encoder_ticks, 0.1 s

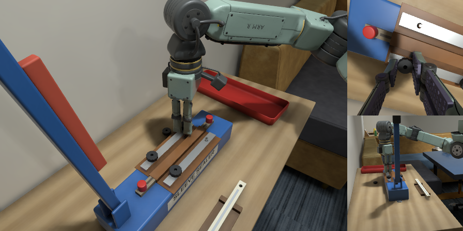R joints 38 103 -76 101 -74 101 -143, 694 119 95, -1 0 -100, -49 87 0, 24. Torso joints 540. Base. Camera 394 417 461, 58 -51 -63, -67 -74 -2
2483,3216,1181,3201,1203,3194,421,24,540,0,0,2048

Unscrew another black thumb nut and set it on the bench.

2479,3196,1200,3202,1186,3214,183,16,540,0,0,2048
